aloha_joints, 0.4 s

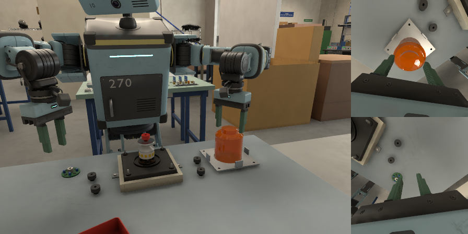R joints 130 46 -115 102 102 -78 0, 493 -252 144, 0 1 -100, 79 -62 -1, 37. L joints 107 56 -87 109 -91 91 -5, 464 280 124, 0 0 -100, -86 -52 0, 77. Torso joints 459. Base. Camera 1128 -97 404, -91 26 -31, 28 96 -1
[1.872, 0.971, -1.523, 1.907, -1.591, 1.589, -0.092, 0.70, 2.272, 0.807, -1.998, 1.787, 1.784, -1.354, -0.004, 0.33, 0.459, 0.000, 0.000, 0.000]

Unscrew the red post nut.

[1.921, 0.860, -1.470, 1.907, -1.534, 1.667, -0.477, 0.33, 2.272, 0.807, -1.998, 1.786, 1.784, -1.354, -0.004, 0.33, 0.459, 0.000, 0.000, 0.000]
